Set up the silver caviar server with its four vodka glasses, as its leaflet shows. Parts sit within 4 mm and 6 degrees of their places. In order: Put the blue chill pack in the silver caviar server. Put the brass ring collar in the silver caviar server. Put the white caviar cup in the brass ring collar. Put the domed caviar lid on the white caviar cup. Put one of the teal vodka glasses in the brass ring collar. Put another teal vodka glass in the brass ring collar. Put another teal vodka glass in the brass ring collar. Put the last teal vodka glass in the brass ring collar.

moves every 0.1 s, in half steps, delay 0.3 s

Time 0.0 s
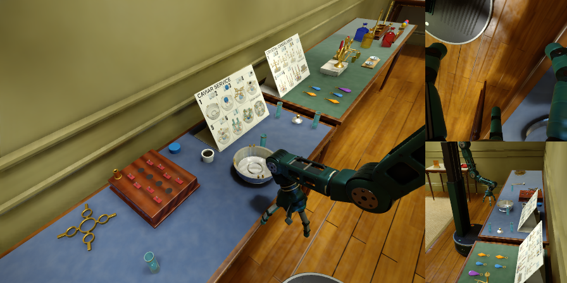C542 R557692362500600500435500576148t500416653i573542653m427542653e585608329

hold
R513496509506496499500t500506500i495497500m505497500
R532488524514490501500t500512500i490494500m510494500
R539482531518482503500i490494500m510494500
R535476530515474503500t500509500i491495500m509495500
R522478524509470504500t500506500i491495500m509495500
R508484513504474505500t500505500i491495500m509495500
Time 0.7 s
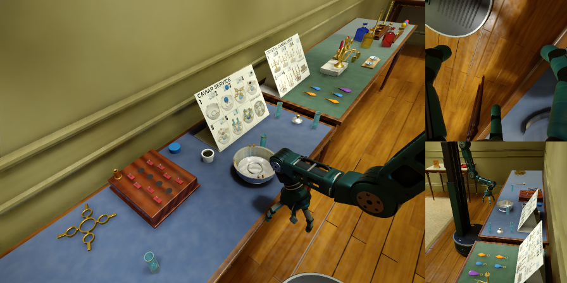C542 R562691365500600507432495573134t500424653i565538653m435538653e587609327

R498488503497476508500t500505500i491495500m509495500
R491490499493476510500t500507500i491495500m509495500
R483488493488470513500t500508500i490495500m510495500
R473482486483460520500t500508500i490494500m510494500
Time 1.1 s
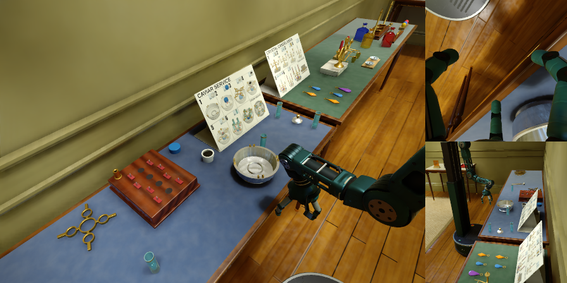C542 R565687370493599511419488557113t500433653i555532653m445532653e592610322

R466476485480452525500t500508500i490494500m510494500
R462472485480448527500t500508500i496498500m504498500
R464470491483452527500t500508500i496497500m504497500
R468468499487456525500t500508500i497498500m503498500
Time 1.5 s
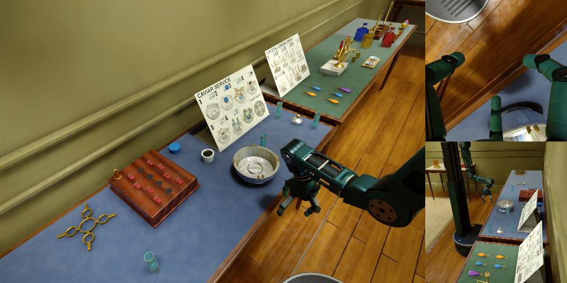C542 R560683367480598497408482536090t500442653i544525653m456525653e592610322

R472460514492456521500t500500499
R476448532499454522500t500510498i485491496m515491496
R483436557506454519500t500503500i499499500m501500500
R492426579514456515500t500505500i502501500m498501500
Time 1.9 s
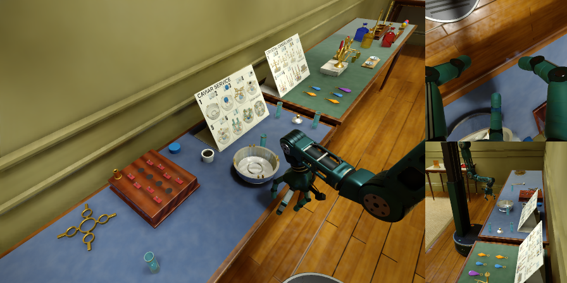C542 R553676365467591476406467505075t500451653i539522653m461522653e591610324

R503422591520458510500
R512420593522462504500
R521420590523464499500
R528420587525466496500
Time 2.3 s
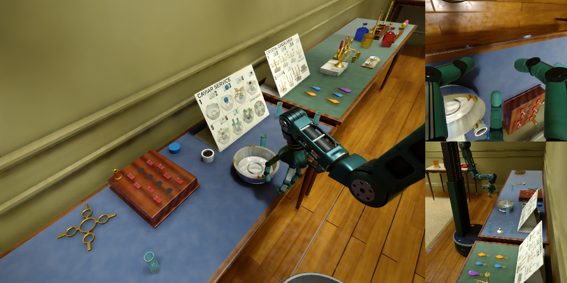C542 R550662379465589470414456472067t500456652i535520652m464521652e587608332

R536420583526470492500
R543418581525472489500
R547416574523472485500
R551414569522474484500
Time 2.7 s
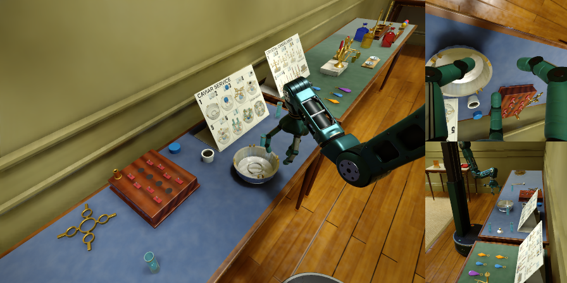C542 R555644399472594478425465444070t500456652i537522652m463522652e584604343

R553414563520476483500
R556416556520480480500
R550426544516484482500
R541444532512488484500
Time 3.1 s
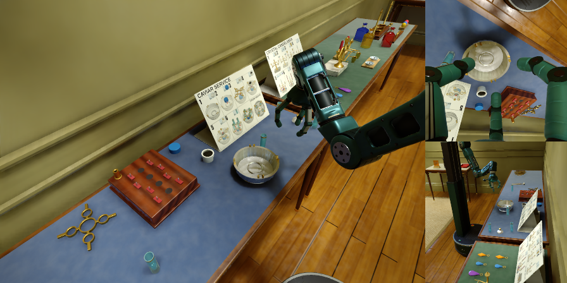C542 R566626415486598490436483425070t500456652i537522652m463522652e582600352

R524466518507492490500
R510486507
hold
hold
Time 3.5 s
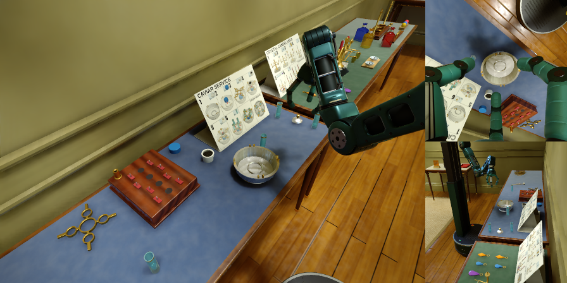C542 R576612424499600500444499417070t500456652i537522652m463522652e582596360

hold
B500500503
B500500512
B500500525
R498500499 B500500538
R497500498 B500500549
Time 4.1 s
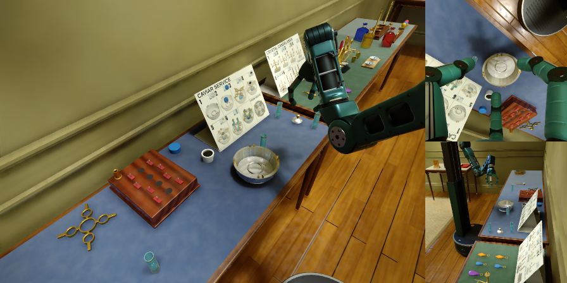C542 R576611424499600500444500417070t500456652i537522652m463522652e582595360

B500500558
B500500566
R498500499 B500500572
B500500576
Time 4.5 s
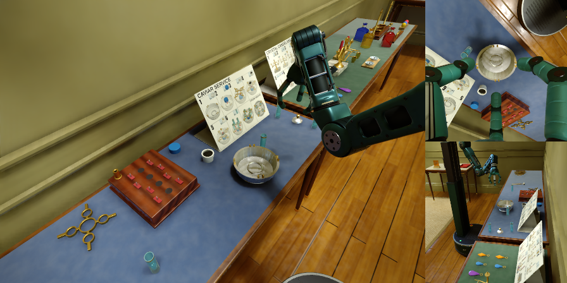C542 R564611420499600500453500412070t500456652i537522652m463522652e576595357

B500500578
B500500578
B500500575
B500500571
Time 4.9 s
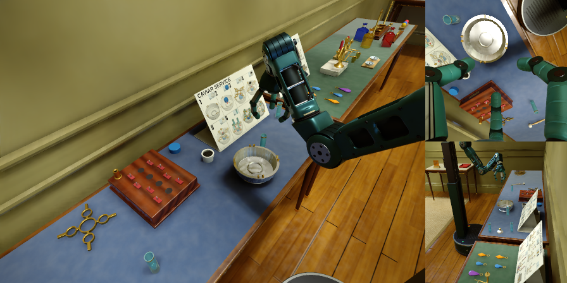C542 R539611407499600500473500404070t500456652i537522652m463522652e565595349

B500500565
B500500556
B500500546
B500500535
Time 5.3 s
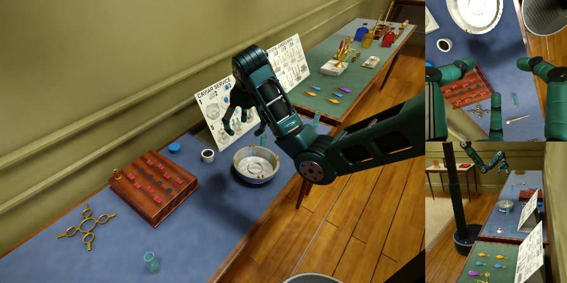C542 R516611388500600500495500400070t500456652i537522652m463522652e554595337

R500500503 B500500523
B500500511
R502500504 B504500501
B512500494
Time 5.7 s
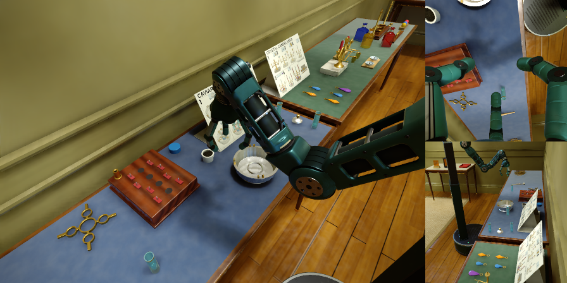C542 R505611374500600500509500400070t500456652i537522652m463522652e550595329

R499500502 B523500488
B533499484
B542499480
B550499478
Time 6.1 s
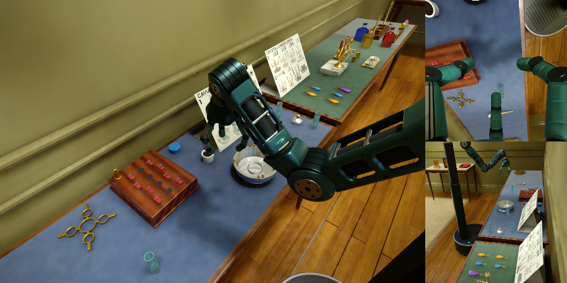C542 R503611373499600500511500401070t500456652i537522652m463522652e547595328

B557499476
B562498472
B566498470
B568498470
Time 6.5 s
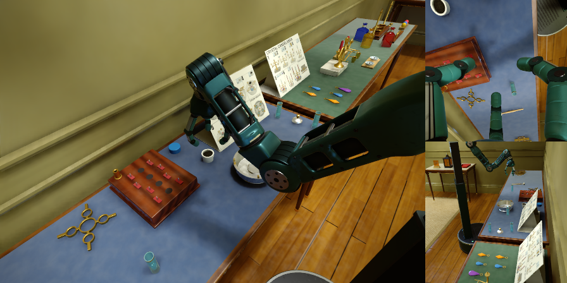C542 R489611382499600500505500400070t500456652i537522652m463522652e532595335

B569498470
R499502502 B567498470
B565498472
B561499474
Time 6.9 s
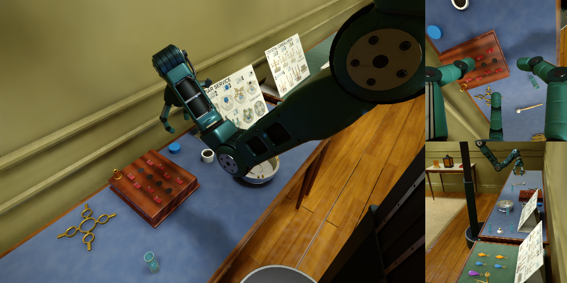C542 R470611398499600500496500400070t500456652i537522652m463522652e508595347

B554499476
B547499478
B539499482
B530499487
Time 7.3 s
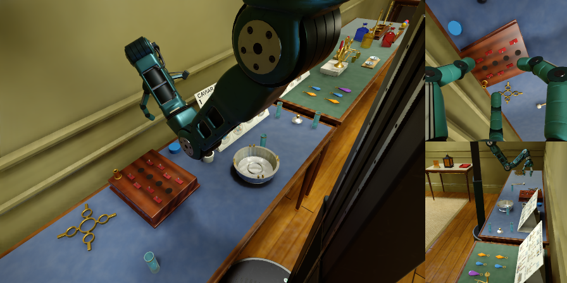C542 R451611416500600500488500401070t500456652i537522652m463522652e485595362

B519500492
B509500497
hold
R505496496
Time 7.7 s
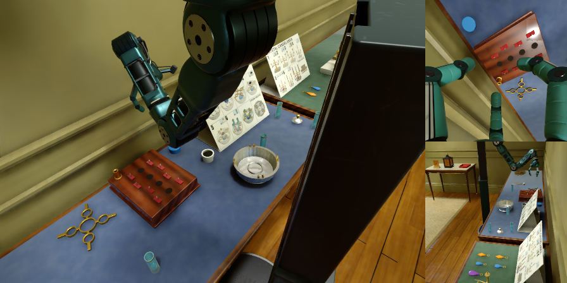C542 R441612428500600500482500402070t500456652i537522652m463522652e472595372

hold
hold
hold
hold
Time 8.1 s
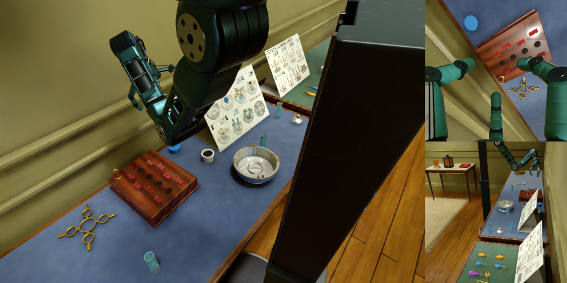C542 R440611429499600500482500402070t500456652i537522652m463522652e470595373

hold
hold
hold
R500506500
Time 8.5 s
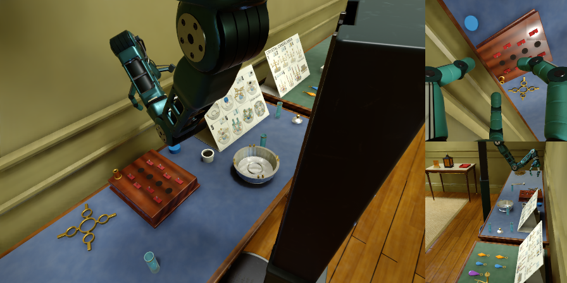C542 R439611429499600500482500402070t500456652i537522652m463522652e470595373

R499518502e500518500
R500532500e499534502
R500544500e500544500
R500552500e504546495
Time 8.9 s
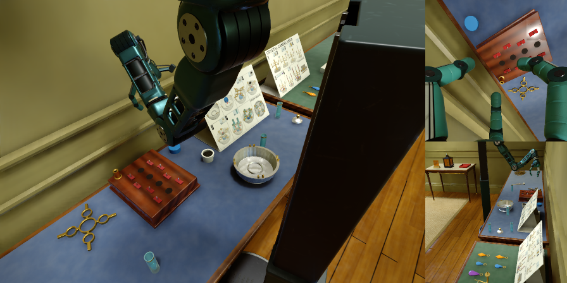C542 R440612429499600500482500402070t500456652i537522652m463522652e470595373

R500550500e502544497
R501544498e501542498
R500540500e500542500
R500540500e500542500
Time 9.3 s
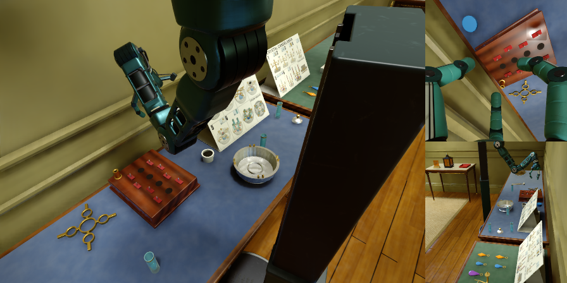C542 R440621429499600500482500402070t500456652i537522652m463522652e471604372

R500538500e499540502
R500540500e500540500
R500540500e500540500
R500540500e500540500
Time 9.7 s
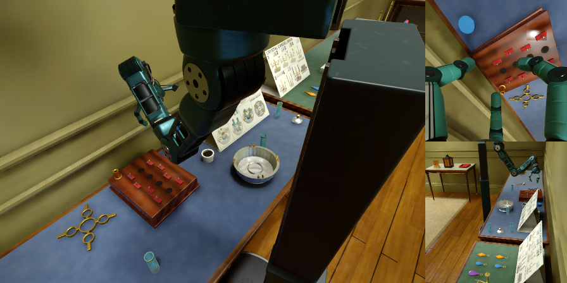C542 R440630429499600500482500402070t500456652i537522652m463522652e471613372

R500536500e499540502
R498528499e495536506
R500514500e496522505
R500504500
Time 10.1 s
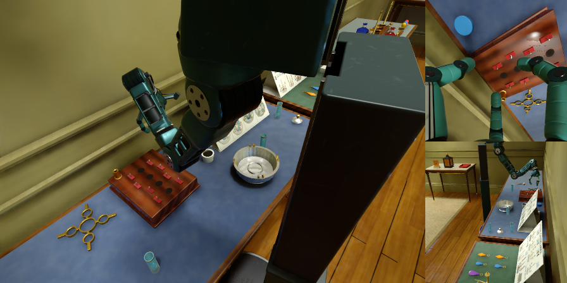C542 R440639429499600500482500402070t500456652i537522652m463522652e471622372

hold
hold
hold
R504518518500502500500
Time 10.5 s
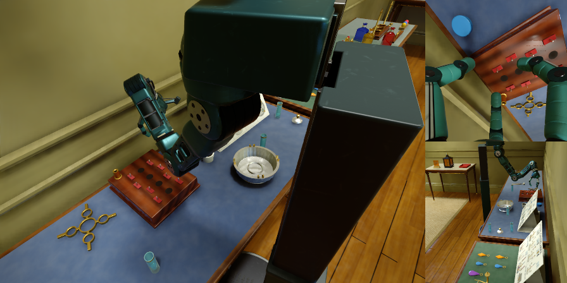C542 R440642429499600500482500402070t500456652i537522652m463522652e470627373

R507538538500506500500
R512556555500508500500
R514568569500510500500
R516574573500512500500
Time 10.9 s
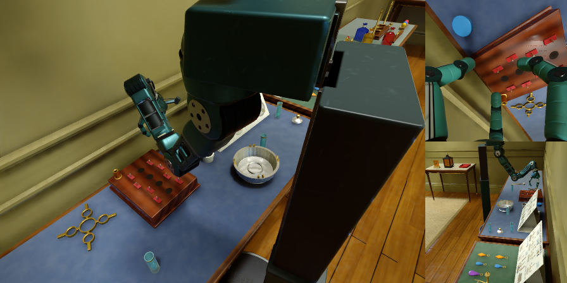C542 R440644431499600500481500402070t500456652i537522652m463522652e471627373

R514576572503512500500
R509580566503510500500
R502582558502510501500
R498570543
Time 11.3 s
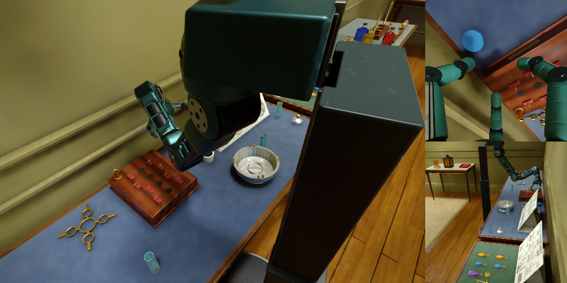C542 R443658444500600499474499403070t500456652i538522652m463522652e473625378

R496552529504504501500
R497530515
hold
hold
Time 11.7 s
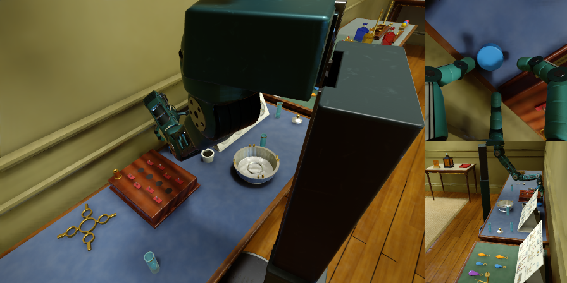C542 R444674456500600498468499405070t500456652i538522652m463522652e472621384

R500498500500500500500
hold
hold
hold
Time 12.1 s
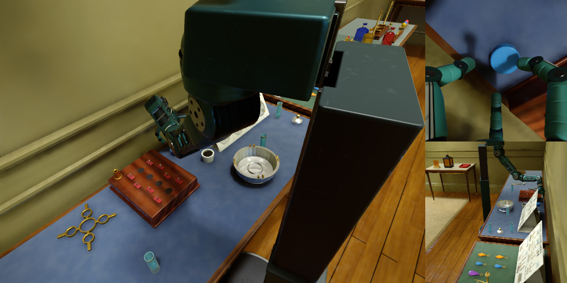C542 R443678458500600500467500406070t500456652i538522652m463522652e472620385

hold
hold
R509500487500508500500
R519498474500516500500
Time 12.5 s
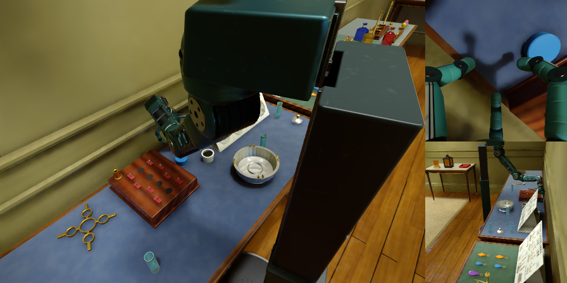C542 R443678458500600500467500406070t500456652i538522652m463522652e472619385

R528498458500522500500
R532496449500528500500
R533500438500530500500
R528502434500530500500
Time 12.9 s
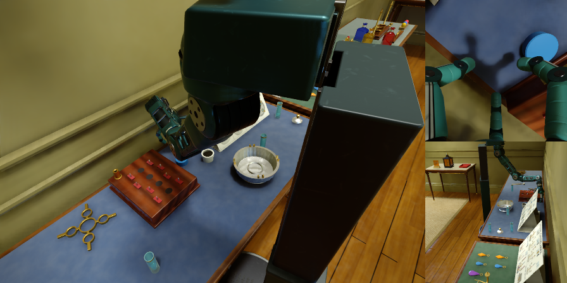C542 R445678456500600500461500408070t500456652i538522652m463522652e473622383

R524504443498524499500
R516504457498518499500
R506502478
hold
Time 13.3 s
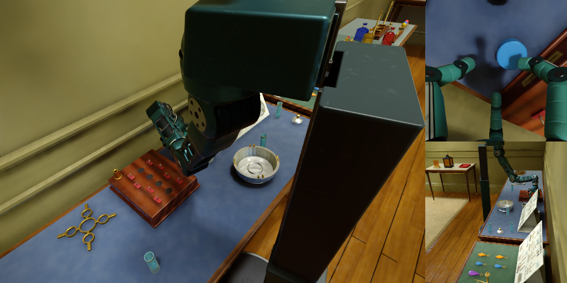C542 R452678443499600501443501418070t500456652i538522652m463522652e478629373

hold
hold
R503518500499502502500
R504536501
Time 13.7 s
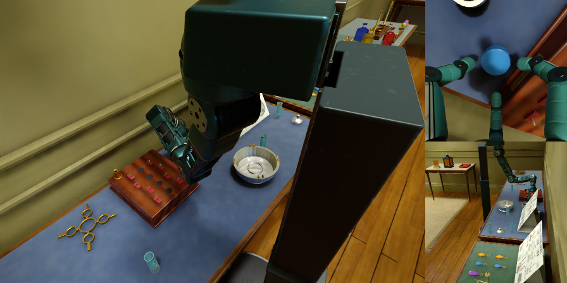C542 R454678437500600501436500423070t500456652i538522652m463522652e479632369

R503544500
R500542500t500502500i498499500m502499500
R500536500t500504500i496498500m504498500
R500528500500498500500t500504500
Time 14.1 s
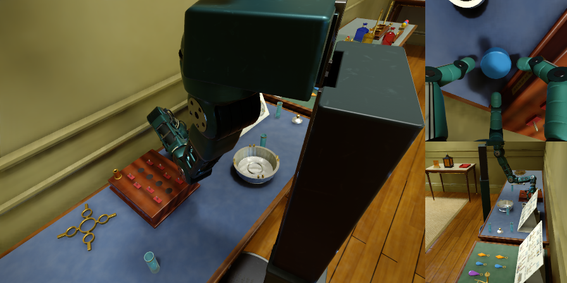C542 R454681437499600500436500423070t500456652i538522652m463522652e480632369

R500516500t500504500i496498500m504498500
R501506498500500500500t500504500i496498500m504498500
Rt500504500i496498500m504498500
Rt500504500i496498500m504498500
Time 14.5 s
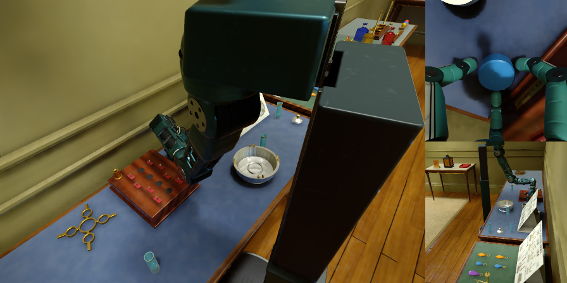C542 R455689438499600500436499423065t500459652i536521652m465520652e480632369

Rt500504500i496498500m504498500
Rt500500501i499499500m501499500
Rt500506498i491495497m509495497
Rt500512496i484491494m517490494
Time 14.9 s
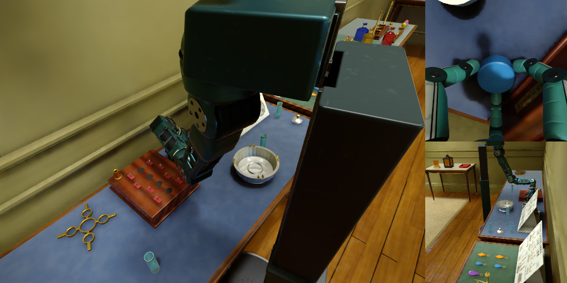C542 R455690437499600500436499423055t500464652i531518653m469518653e480632369

R500498500t500517494i479488491m522487491
R499488502
R500474500
R513458499500502500500
R530448497
R552442493498504499500
R573440489500506497500
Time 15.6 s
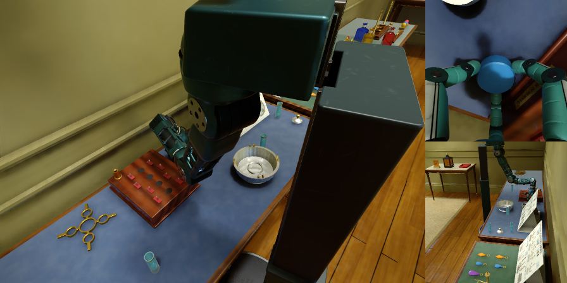C542 R455688438499600500436499423051t500466652i529517652m470517652e480632369

R587448482501508498500
R594456477500510500500
R596462473498510499500
R598466475498510499500
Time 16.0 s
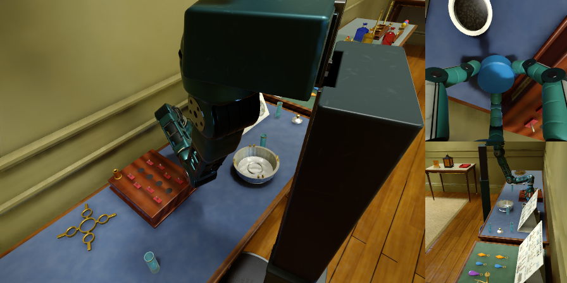C542 R463677437500600500434500425051t500466652i529517652m470517652e485634367

R599470476498510499500
R600472479498508499500
R600476479500508497500
R601482477501510498500
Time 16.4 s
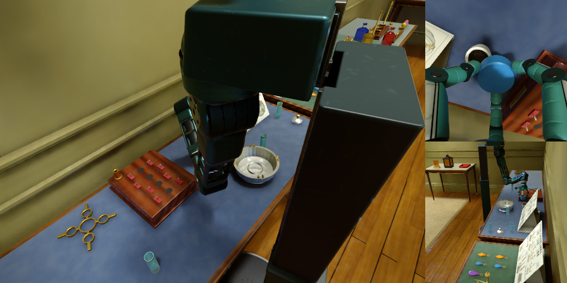C542 R486667431500600500429500430051t500466652i529517652m470517652e493637362

R602488475500510500500
R604492477498508499500
R601500477500508497500
R595508478501508498500
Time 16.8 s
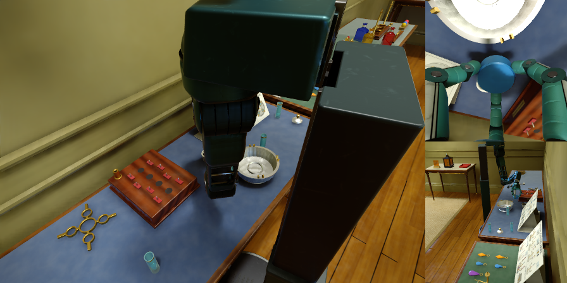C542 R507662426500600500424500435051t500466652i529517652m470517652e500639358

R577512482501508498500
R557514487
R528510493498504499500
hold
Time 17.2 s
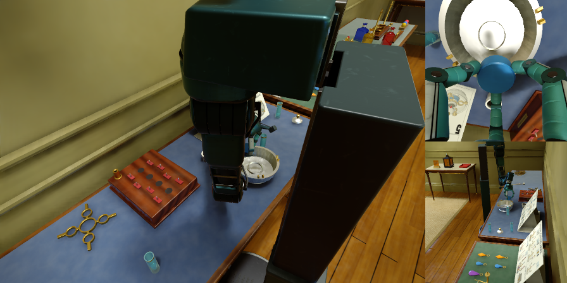C542 R529662421500600500420500440051t500466652i529517652m470517652e506640355

R500498500501500498500
hold
hold
R499524502
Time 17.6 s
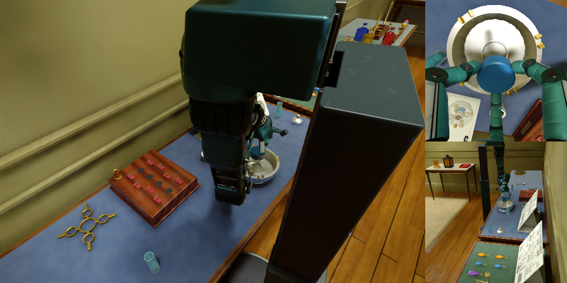C542 R537664419500600499418499442051t500466652i529517652m470517652e507640355

R500550503
R500564503500500503500
R502566501
R500560500
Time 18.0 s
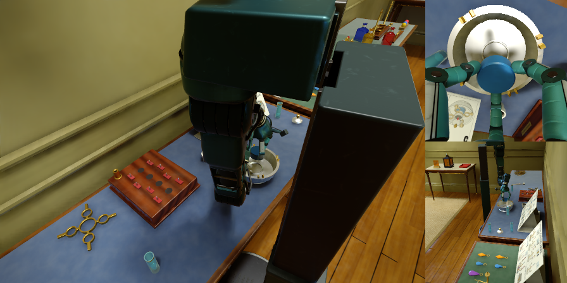C542 R537664419500600500418500442051t500466652i529517652m470517652e507640353

R500550500
R500536500
R500522500
R498510499
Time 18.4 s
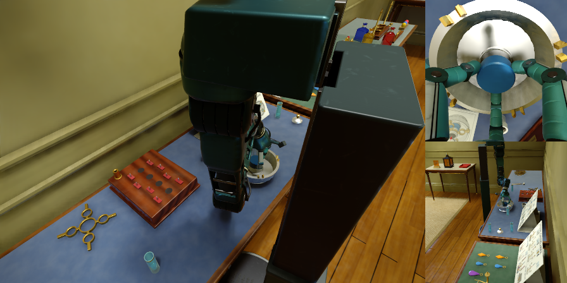C542 R537680420499600500418499442051t500466652i529517652m470517652e506641349

hold
hold
hold
R500502500t500508498i490494497m510493497
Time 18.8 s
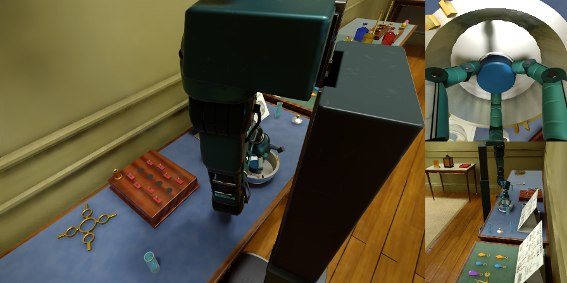C542 R537685420499600500418499442051t500466652i529517652m470517652e505641347

Rt500501500i499500500m501500500
Rt500499500i501500500m499500500
Rt500498500i501501500m499501500
Rt500498500i502501500m499501500
Rt500498500i502501500m498501500
Rt500494500i506504500m494504500
hold
Rm496502500
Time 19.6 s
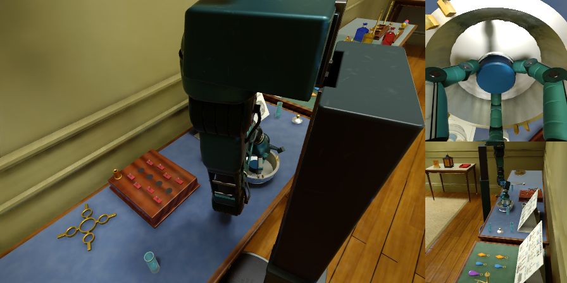C542 R537685420499600500419499442056t500463652i531518652m468518653e505641347

hold
Rt500499500
hold
R500488500
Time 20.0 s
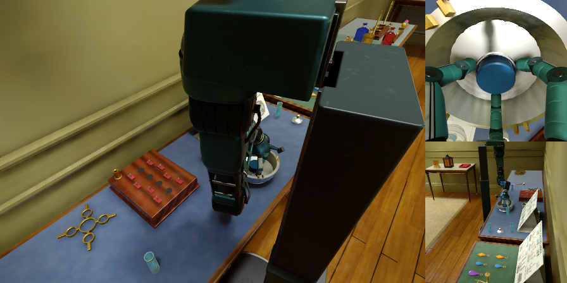C542 R537685420499600500419499442069t500457652i537521652m463521653e505641347

R500470500
R500450500
R500436500
R500434500
R500442500
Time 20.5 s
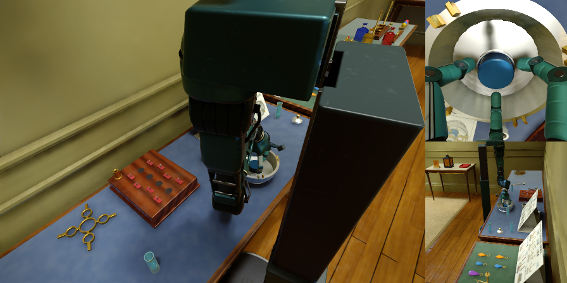C542 R537681420499600500418500442069t500457652i537521652m463521653e505641348

R500460500
hold
R500498500
hold
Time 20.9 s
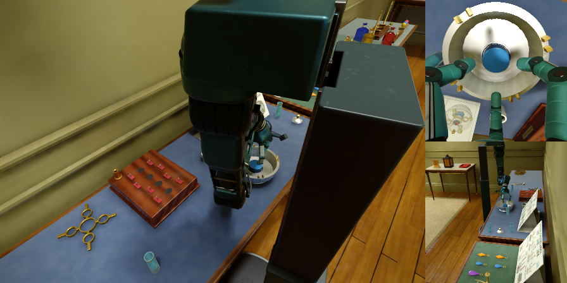C542 R537668420499600501418500442069t500457652i537521652m463521653e507640352

hold
Rt500498501i502501501m498501501
Rt500488503i511506503m489506502
Rt500475503i523513503m477513502
Rt500468501i530518500m469518500
Rt500473498i526515497m474515498
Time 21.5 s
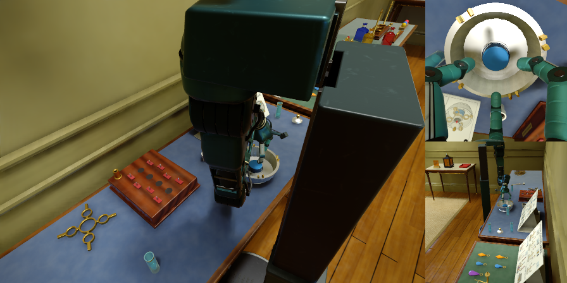C542 R537667420499600500419499442070t500456652i537522652m463522653e507640353

Rt500483497
Rt500490497
hold
Rt500498499
